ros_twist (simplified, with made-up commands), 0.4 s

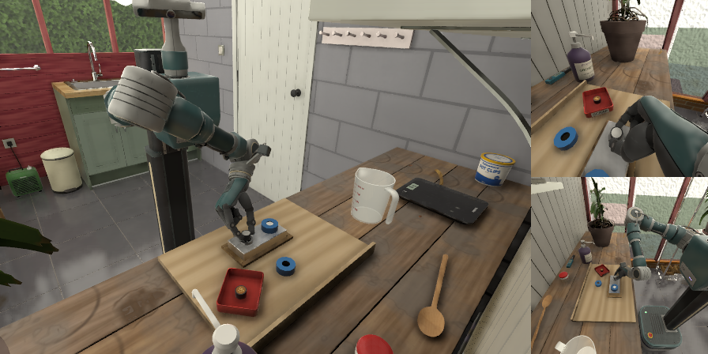R 482 -70 67, 60 1 -80, 4 -100 2, 9, tips 15 30 124, 16 63 125, 7 45 62, -10 42 56, -22 42 51. Base. Camera 926 -426 507, -65 61 -45, 67 74 3

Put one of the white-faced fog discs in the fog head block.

twist: {linear: {x: 0.002, y: 0.001, z: -0.020}, angular: {x: 0.00, y: 0.00, z: 0.00}}
gripper: {position: 0.000}
thumb: {thumb_x: 0.000, thumb_y: 0.000, thumb_z: 0.000}
index: {index_x: 0.000, index_y: 0.000, index_z: 0.000}
middle: {middle_x: 0.000, middle_y: 0.000, middle_z: 0.000}
ring: {ring_x: 0.000, ring_y: 0.000, ring_z: 0.000}
little: {little_x: 0.000, little_y: 0.000, little_z: 0.000}
cmd_vel: {linear: {x: 0.000, y: 0.000}, angular: {z: 0.000}}
